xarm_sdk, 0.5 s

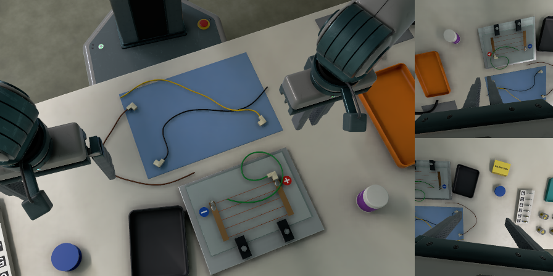R 649 -218 193, 0 0 -100, 0 -100 0, 128. L 632 205 158, -1 0 -100, 6 -100 0, 19. Camera 870 -48 866, -33 10 -94, 26 97 1
right.set_servo_cartesian([649.1, -217.7, 193.4, 179.9, 0.1, -0.1])
right.set_gripper_position(850)
left.set_servo_cartesian([631.5, 204.9, 157.5, -179.8, 0.7, 3.6])
left.set_gripper_position(129)

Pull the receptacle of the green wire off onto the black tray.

right.set_servo_cartesian([649.1, -218.0, 193.4, 180.0, 0.1, -0.1])
left.set_servo_cartesian([700.3, 150.9, 74.9, -180.0, 0.1, 6.1])
